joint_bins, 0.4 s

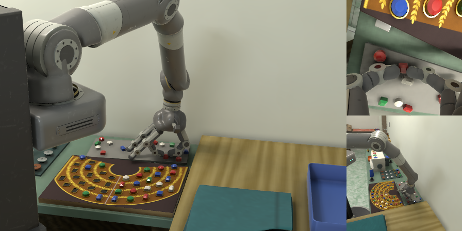R joints -8 77 18 72 -34 44 -129, 628 226 20, -9 5 -99, -85 52 10, 11, tips 0 -20 157, 30 121 160, 0 14 160, -30 121 160. Torso joints 898. Base. Camera -590 -1088 892, 64 67 -37, 73 -68 2

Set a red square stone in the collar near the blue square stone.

126 104 126 169 133 107 156 11 128 128 128 128 128 129 128 128 128 128 129 127 128 128 128 128
